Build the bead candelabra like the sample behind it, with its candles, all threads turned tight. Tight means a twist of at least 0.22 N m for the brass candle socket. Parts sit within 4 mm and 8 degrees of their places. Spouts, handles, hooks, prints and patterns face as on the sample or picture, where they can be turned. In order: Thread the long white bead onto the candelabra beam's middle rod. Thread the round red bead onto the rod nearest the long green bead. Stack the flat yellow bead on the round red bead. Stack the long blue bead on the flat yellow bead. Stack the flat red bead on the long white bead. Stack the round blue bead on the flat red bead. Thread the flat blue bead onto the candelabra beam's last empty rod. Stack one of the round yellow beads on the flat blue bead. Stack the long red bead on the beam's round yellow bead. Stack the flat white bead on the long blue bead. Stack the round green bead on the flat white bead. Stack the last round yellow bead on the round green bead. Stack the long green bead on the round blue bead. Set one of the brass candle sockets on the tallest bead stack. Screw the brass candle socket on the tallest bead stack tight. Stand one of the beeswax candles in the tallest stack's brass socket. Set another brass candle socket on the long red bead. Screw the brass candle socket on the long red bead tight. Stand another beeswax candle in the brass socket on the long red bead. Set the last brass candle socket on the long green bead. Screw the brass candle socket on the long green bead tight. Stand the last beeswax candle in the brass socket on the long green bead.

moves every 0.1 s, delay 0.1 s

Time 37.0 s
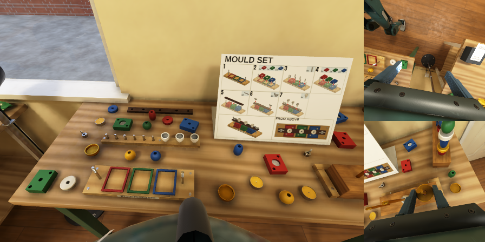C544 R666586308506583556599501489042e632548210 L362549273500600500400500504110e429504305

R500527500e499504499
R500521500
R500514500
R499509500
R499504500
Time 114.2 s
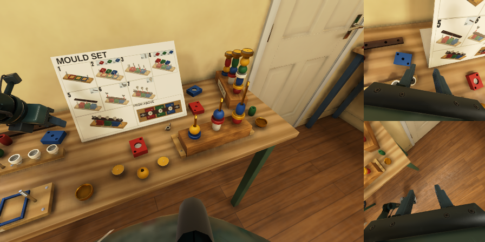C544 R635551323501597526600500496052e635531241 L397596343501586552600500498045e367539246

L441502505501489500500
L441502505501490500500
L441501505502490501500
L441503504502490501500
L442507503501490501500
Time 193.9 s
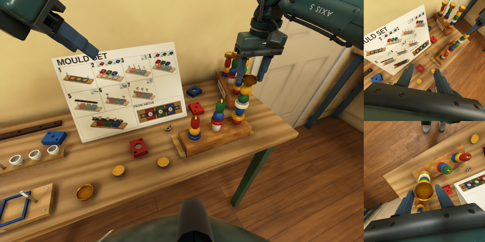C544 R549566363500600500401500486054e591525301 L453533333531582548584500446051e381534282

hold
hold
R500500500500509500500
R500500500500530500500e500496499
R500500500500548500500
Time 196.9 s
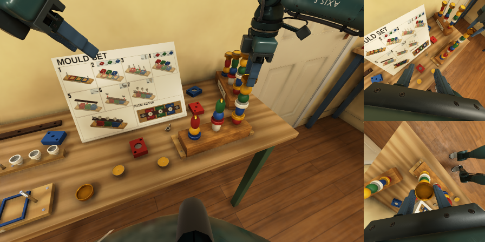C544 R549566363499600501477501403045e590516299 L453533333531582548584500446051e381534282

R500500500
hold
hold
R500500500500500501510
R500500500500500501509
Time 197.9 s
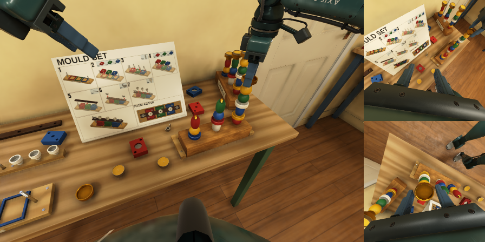C544 R550566362500600500457500410054e590516299 L453533333531582548584500446051e381534282

R500500500500443500500
R500500500499442500500
R500500500499443500500
R500500500500443501500
R500500500500442501500
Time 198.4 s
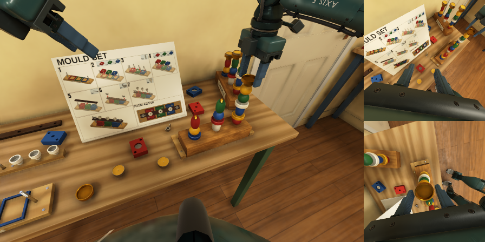C544 R550566362500600500548500412054e590518300 L453533333531582548584500446051e381534282

R500501500500442500500
R500500500500443500500
R500500500499443500500
R501500500499443501500
R500501500499443501500
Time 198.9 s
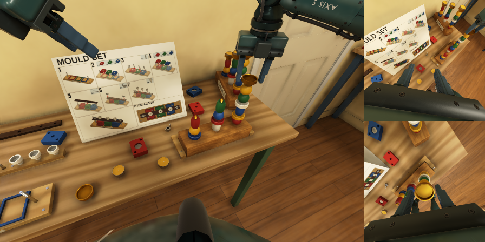C544 R550566362500600500600500495054e591520300 L453533333531582548584500446051e381534282

R500500500500442501500
R500499500500442500500
R500500500500443500500e500499500
R500500500500443501500
R500500500500442501500
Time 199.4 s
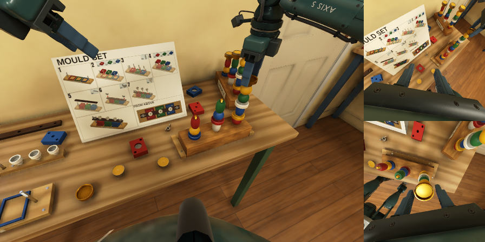C544 R550566362500600500556500583054e591522301 L453533333531582548584500446051e381534282

R500500500499442500500
R500500500499443500500
R500500500499443500500
R500500500500443501500
R500500500500442501500
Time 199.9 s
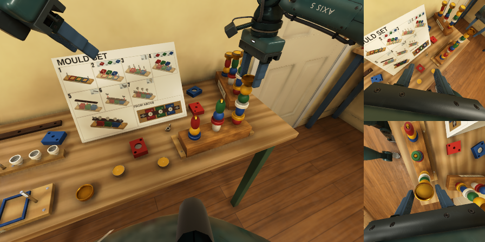C544 R550566362500600500458500591054e591523301 L453533333531582548584500446051e381534282

R500500500500443501500
R500500500499443500500
R500500500499443500500
R500501500500451500500
R500500500500472500500
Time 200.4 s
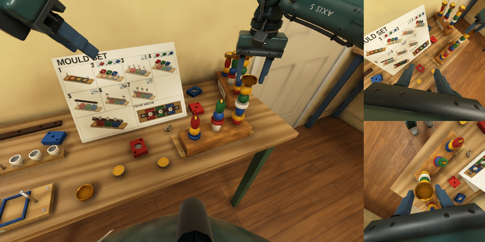C544 R550566362500600500401500511054e591525301 L453533333531582548584500446051e381534282

R500500500500490500500
hold
hold
R500500500500501500486
hold
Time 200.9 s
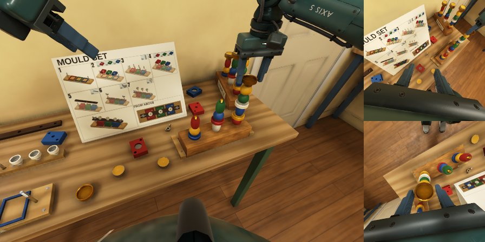C544 R550566362500600500401500486054e591525301 L453533333531582548584500446051e381534282

hold
hold
R500500500500508500500
R500500500500529500500
R500500500500548500500e500495499
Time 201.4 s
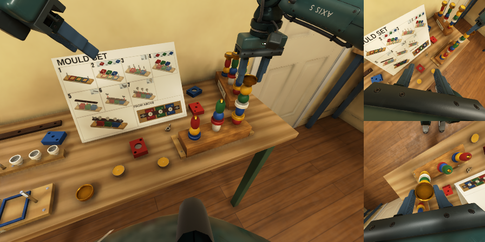C544 R550566362500600500400500490046e591525301 L453533333531582548584500446051e381534282

R500500500500556500500
R499500500501557499500
R499500500501558499500
R499500500500558499500
R499500501500558500500
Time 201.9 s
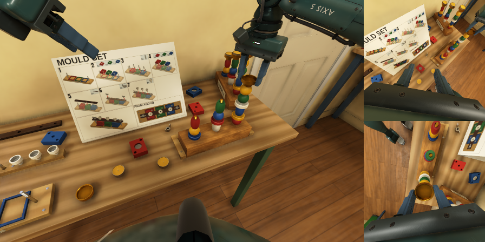C544 R550566362500600500434500575046e591523301 L453533333531582548584500446051e381534282

R499500501500557499500
R499500501500557499500
R499500500501557499500
R500500500501558499500
R500500501501558500500e501495498
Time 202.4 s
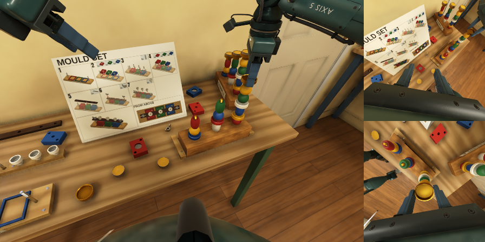C544 R550566363500600499529501596046e590523301 L453533333531582548584500446051e381534282

R499500501501557499500
R500500501501557499500
R500500501501558499500
R500500501501558499500
R500500501501557498500
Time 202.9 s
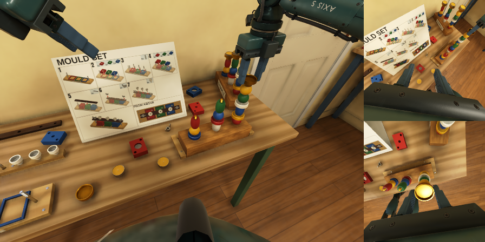C544 R550566363499600499597501524046e590521301 L453533333531582548584500446051e381534282

R500500501501557498500
R500500500500558498500
R501500500500558498500e498493499
R501500500500557499500
R501500500500557499500
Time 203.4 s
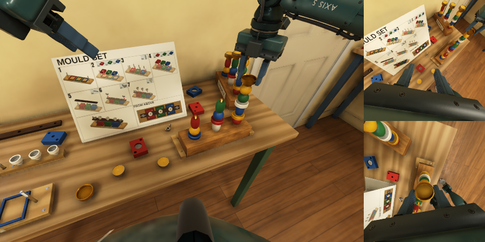C544 R549566363499600500571501430046e591519300 L453533333531582548584500446051e381534282

R501500500499558499500
R501500500499558499500
R501500500499558499500
R501500499499549499500
R501500499499528499500
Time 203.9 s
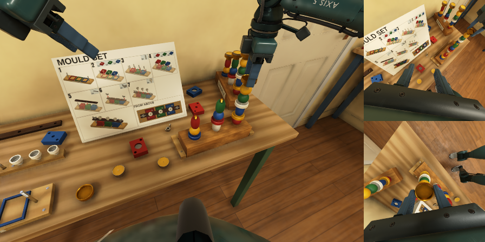C544 R550566363500600501477500403046e590517300 L453533333531582548584500446051e381534282

hold
hold
R500500500500500500510
R500500500500500500509
hold
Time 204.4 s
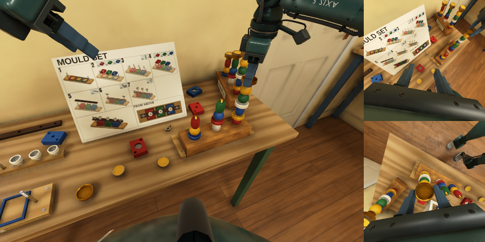C544 R550566363500600500454501411048e590517299 L453533333531582548584500446051e381534282

R500500500
R500500500499499500500
R500500500499482500500
R500500500500459501500
R500500500500445501500
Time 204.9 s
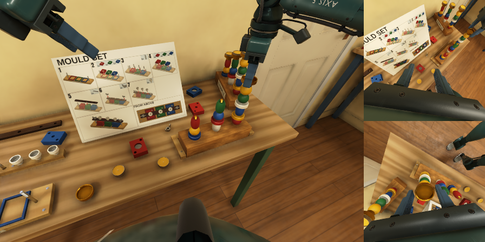C544 R550566363500600500462500408055e590517300 L453533333531582548584500446051e381534282

R500500500500442500500
R499500500499442500500e498501501
R499500500499442500500
R500500500500442501500
R500500500500442501500
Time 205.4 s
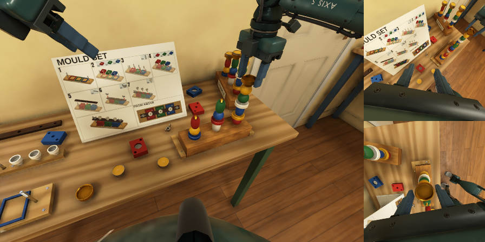C544 R550566363500600500558500418055e590518300 L453533333531582548584500446051e381534282

R501500500500442500500
R500499500500442500500
R500500500499442500500
R500500500499442501500
R500500500499442501500
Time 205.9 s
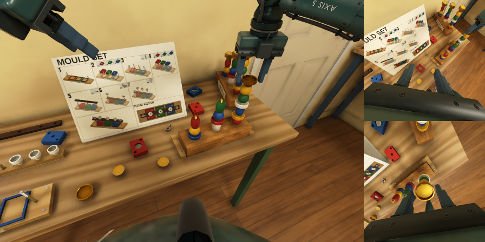C544 R550566363500600500600500508055e591521300 L453533333531582548584500446051e381534282

R500500500500442501500
R500500500500442500500
R500500500500442500500
R499500500500442501500
R500500500499442501500
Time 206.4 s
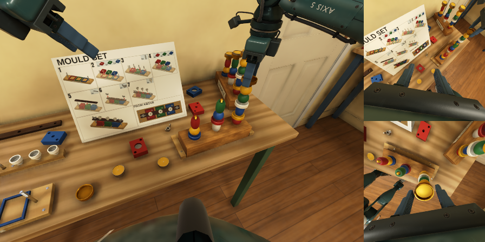C544 R550566363500600500544500590055e591522301 L453533333531582548584500446051e381534282

R501500500499442500500e499499500
R500500500500442500500
R499500500500442501500
R500500500499442501500
R501500500499442500500
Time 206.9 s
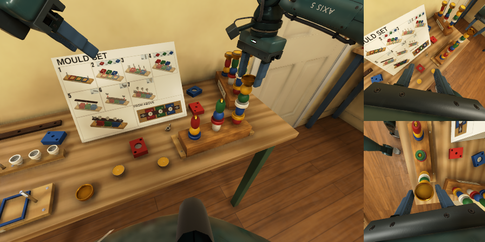C544 R549566363500600500445500583055e591523301 L453533333531582548584500446051e381534282

R500500500500442500500
R499500500500442501500
R500500500500443501500
R501500500500460500500
hold
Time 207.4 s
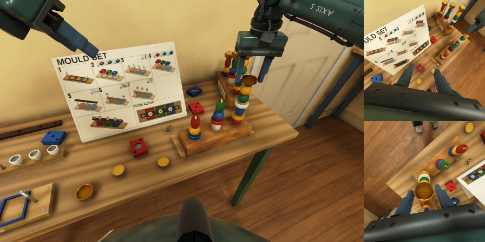C544 R549566363499600500400499496055e591525301 L453533333531582548584500446051e381534282

R500500500500497500500
hold
R500500500500500500486
R500500500
hold
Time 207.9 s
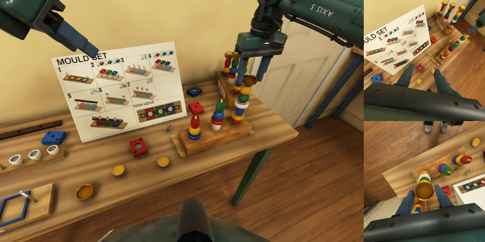C544 R550566363500600500402500480047e591525301 L453533333531582548584500446051e381534282

hold
R500500500500502500500
R500500500500518500494
R500500500500539500500
R500500500500553499500
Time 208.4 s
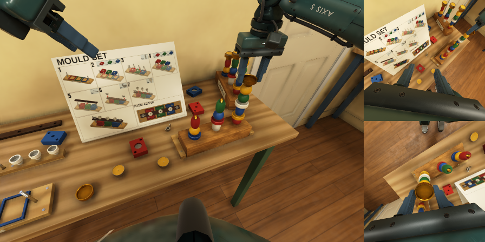C544 R550566363500600500400500497046e591525301 L453533333531582548584500446051e381534282

R500500500500556499500e499494499
R500500500500556499500
R500500500500557499500
R500500500500557499500
R499500500500557499500
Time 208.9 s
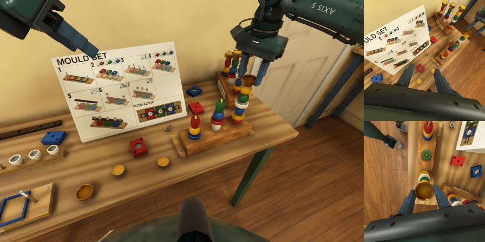C544 R550566363499600500444499583046e591523301 L453533333531582548584500446051e381534282

R499500501500556499500
R499500501500556499500
R500500500500557499500
R500500500500557499500
R500500500500556499500
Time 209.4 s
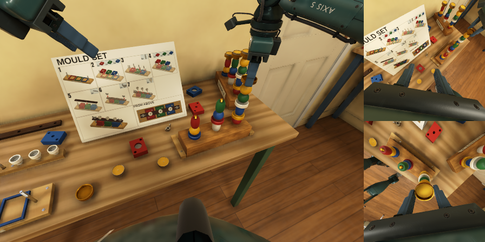C544 R550566363500600500540500592046e591522301 L453533333531582548584500446051e381534282

R500500501500556499500
R500500501501557499500e500493498
R500500501501557499500
R500500501501557499500
R500500501501556499500
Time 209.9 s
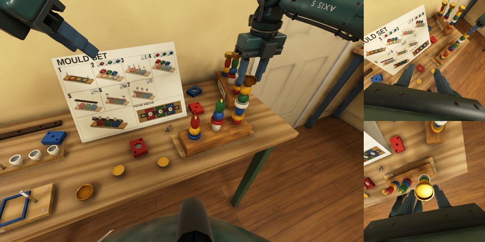C544 R550566363499600499599501515046e590520301 L453533333531582548584500446051e381534282

R500500501501556498500
R500500500500557498500
R500500500500557498500
R501500500500556499500
R501500500500556499500
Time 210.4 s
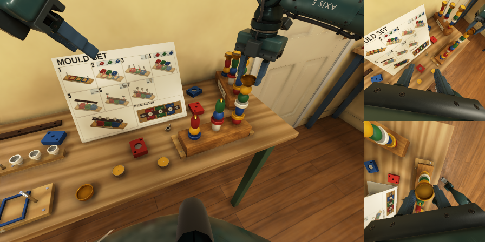C544 R549566363499600500566501425046e590519300 L453533333531582548584500446051e381534282

R501500500500556499500
R500500500499550499500
R500500500499541499500
R500500500499532499500
R501500500500526499500e498494499
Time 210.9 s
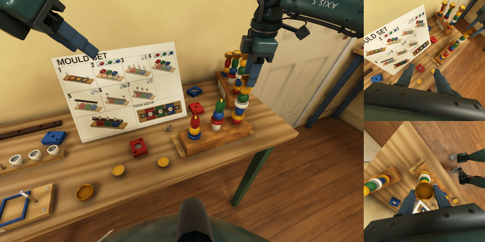C544 R550566363500600500486500401046e590518300 L453533333531582548584500446051e381534282

R501500500500520500500
R500500500500516500500
R500500500499510500500
hold
hold
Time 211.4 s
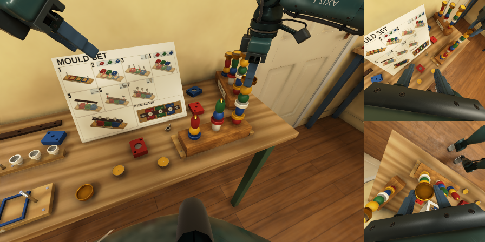C544 R550566363500600500460500408046e590516299 L453533333531582548584500446051e381534282

R500500500500502500515
hold
hold
R500500500
hold
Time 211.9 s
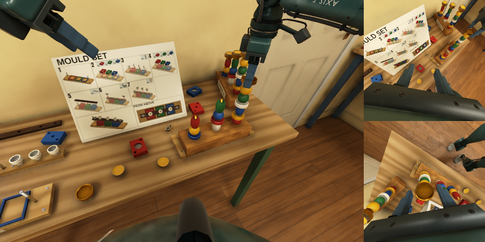C544 R550566363500600500459500409061e590516299 L453533333531582548584500446051e381534282

R500493500
R499484500500499500500
R495472498500495500500
R491464495500490500492
R483472491500483500500
R477489487500476500500
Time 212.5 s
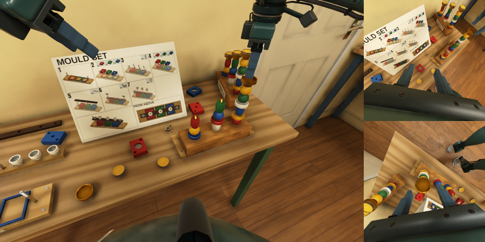C544 R548556362500600500465500406059e588512299 L453533333531582548584500446051e381534282

R473508485499472500500
R472519485499471501500
R470525485500471501500
R470527484500471500500
R469527483500471500500
